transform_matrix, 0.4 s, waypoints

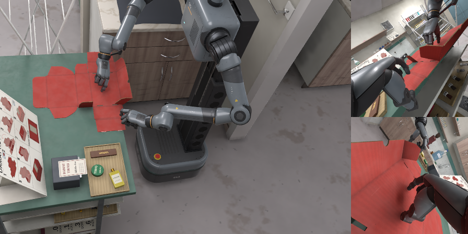R 533 -26 21, 32 5 -95, 1 100 5, 42, tips 14 8 124, 27 89 125, 6 44 74, -13 40 65. L 441 239 32, 40 -24 -89, -77 43 -46, 29, tips 17 -15 108, 27 -76 109, 6 -44 75, -13 -40 67. Base. Camera 783 1263 1580, -31 -52 -79, -95 25 20
right matrix: -0.947 0.011 0.322 0.533 0.027 0.999 0.046 -0.026 -0.321 0.053 -0.946 0.021; gripper: 0.042; thumb: 0.014 0.008 0.124; index: 0.027 0.089 0.125; middle: 0.006 0.044 0.074; ring: -0.013 0.040 0.065
left matrix: -0.493 -0.774 0.398 0.441 -0.870 0.432 -0.237 0.239 0.012 -0.463 -0.886 0.032; gripper: 0.029; thumb: 0.017 -0.015 0.108; index: 0.027 -0.076 0.109; middle: 0.006 -0.044 0.075; ring: -0.013 -0.040 0.067
base: 0.000 0.000 0.000

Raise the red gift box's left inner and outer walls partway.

right matrix: -0.951 0.021 0.309 0.532 0.033 0.999 0.032 -0.031 -0.308 0.041 -0.950 0.005; gripper: 0.049; thumb: 0.017 0.002 0.124; index: 0.027 0.092 0.125; middle: 0.006 0.044 0.072
left matrix: -0.491 -0.778 0.391 0.462 -0.871 0.430 -0.237 0.238 0.017 -0.457 -0.889 0.000; thumb: 0.018 -0.015 0.108; index: 0.026 -0.077 0.109
